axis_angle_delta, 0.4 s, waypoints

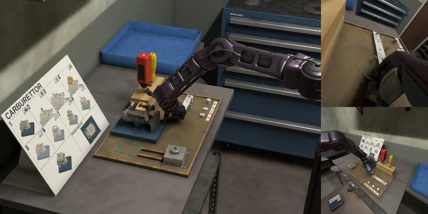R -65 -668 906, -10 -26 -96, -93 38 0, 4, tips 15 27 90, 15 51 92, 5 37 62, -8 34 55, -18 33 50. Base. Camera 1495 -35 2002, -78 -34 -53, -40 91 1

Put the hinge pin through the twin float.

position: 0.1 0.0 -0.1; gripper: 0.0; thumb: 0.0 0.5 0.0; index: 0.1 -0.5 0.0; middle: 0.0 0.0 0.0; ring: 0.0 -0.1 0.0; little: 0.0 0.0 0.0
base: 0.0 0.0 0.0
